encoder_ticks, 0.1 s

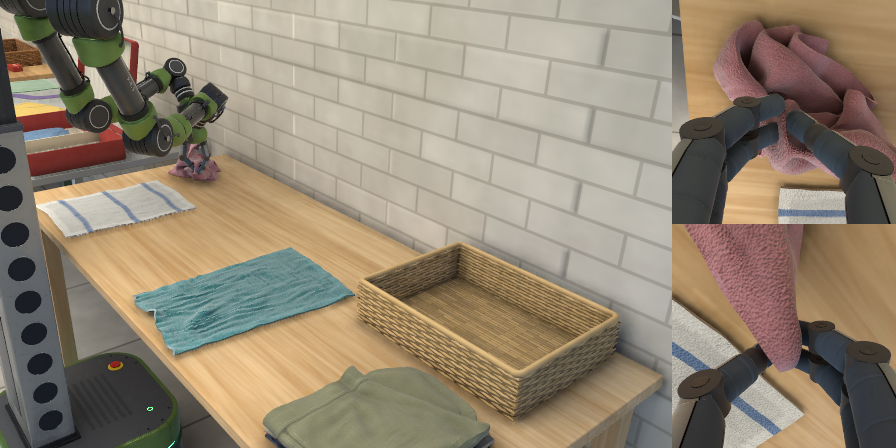R joints -33 23 77 39 -107 78, 483 118 81, 7 3 -100, 80 -60 3, 0, tips 0 -7 146, 12 7 147, -12 8 148. L joints 16 16 93 43 -108 86, 568 287 114, 12 1 -99, 2 -100 0, 1, tips 0 10 146, 12 -8 148, -12 -8 148. Torso joints 670. Base. Camera -417 -1708 777, 57 71 -41, 78 -62 2
1671,2314,2923,2489,826,2937,0,0,-7,146,12,7,147,-12,8,148,2235,2229,3106,2533,814,3030,1,0,10,146,12,-8,148,-12,-8,148,670,0,0,2048

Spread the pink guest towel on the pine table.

1680,2280,3024,2483,841,3000,1,0,22,128,12,-15,135,-12,-16,135,2240,2208,3168,2545,811,3030,0,0,-21,128,12,17,134,-12,16,135,670,0,0,2048
